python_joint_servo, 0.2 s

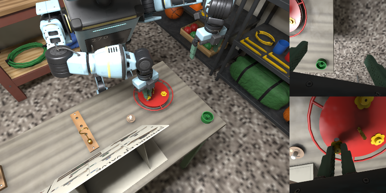R joints 133 4 -96 84 -88 81 -115, 532 57 75, 16 5 -99, -25 97 1, 13. L joints 154 52 -99 90 -70 106 -140, 518 328 240, 0 0 -100, 0 100 0, 110. Torso joints 325. Base. Camera 1002 -168 833, -51 23 -83, 39 92 1
right.servo_j([2.324, 0.077, -1.679, 1.459, -1.527, 1.418, -2.013])
right.gripper.move(0.013)
left.servo_j([2.693, 0.899, -1.729, 1.575, -1.221, 1.846, -2.444])
left.gripper.move(0.110)
torso.move(0.325)
base.move(0.000, 0.000, 0.000)

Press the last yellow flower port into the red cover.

right.servo_j([2.309, 0.080, -1.689, 1.466, -1.543, 1.404, -2.008])
right.gripper.move(0.000)
